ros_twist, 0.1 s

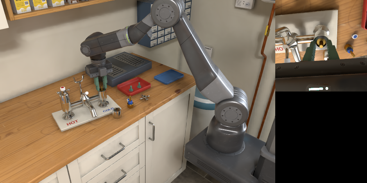R 605 221 116, -1 0 -100, -19 -98 0, 28. Camera -264 785 708, 63 -58 -52, -68 -73 -2

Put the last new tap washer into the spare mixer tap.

twist: {linear: {x: 0.000, y: 0.000, z: 0.000}, angular: {x: 0.00, y: 0.00, z: 0.00}}
gripper: {position: 0.028}
